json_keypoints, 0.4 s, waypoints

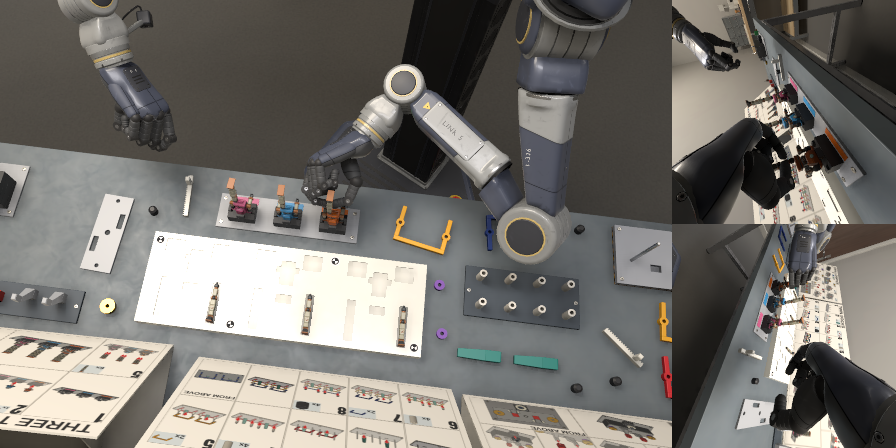R 506 -256 117, 58 9 -81, -11 99 3, 19, tips 16 23 107, 17 71 108, 6 44 74, -10 40 66, -21 39 60. L 398 56 79, 75 49 -45, -55 83 -1, 0, tips 18 -35 107, 19 -54 107, 7 -44 65, -10 -42 58, -21 -40 53. Base. Camera 705 274 1006, -30 -19 -93, -60 80 2
{"right": {"points": [436.6, -266.5, 214.2, 507.9, -275.4, 116.1, 503.5, -236.7, 117.1], "thumb": [16.4, 23.2, 106.8], "index": [16.8, 70.5, 107.7], "middle": [6.3, 43.9, 73.9], "ring": [-9.6, 40.1, 65.6], "little": [-21.0, 38.7, 59.8]}, "left": {"points": [308.0, -2.4, 133.2, 392.2, 64.4, 78.9, 403.2, 47.7, 79.1], "thumb": [17.6, -35.1, 106.9], "index": [19.2, -54.0, 107.5], "middle": [6.7, -44.4, 65.5], "ring": [-9.9, -42.2, 58.4], "little": [-21.2, -40.3, 53.3]}, "base": [0.0, 0.0, 0.000]}

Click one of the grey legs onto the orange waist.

{"right": {"points": [436.4, -266.5, 214.3, 507.8, -275.6, 116.2, 503.3, -236.4, 117.2], "thumb": [16.0, 23.6, 107.1], "index": [16.6, 70.6, 107.6], "middle": [6.3, 43.9, 73.2], "ring": [-9.7, 40.8, 64.8], "little": [-20.7, 38.8, 59.9]}, "left": {"points": [307.6, -2.5, 134.0, 391.8, 64.4, 79.7, 403.0, 47.4, 80.0], "thumb": [18.4, -39.1, 104.8], "index": [19.7, -50.5, 105.8], "middle": [6.7, -43.5, 66.1], "ring": [-9.7, -42.2, 59.4], "little": [-20.8, -40.4, 53.4]}}
